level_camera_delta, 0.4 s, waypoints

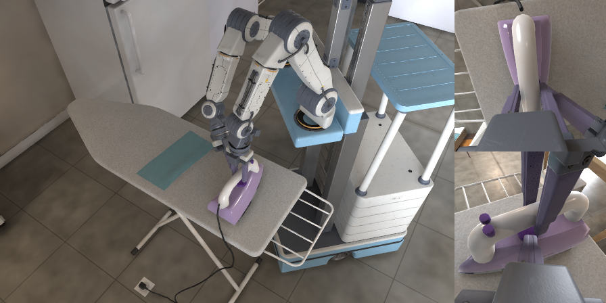R 2 1063 834, 32 68 -66, -90 0 -43, 0. L 12 1034 805, 0 100 0, -81 0 59, 29. Camera 2035, -2 75 66, 100 3 0

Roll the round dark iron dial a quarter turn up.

R512502503500500500501 L500499501500500500471
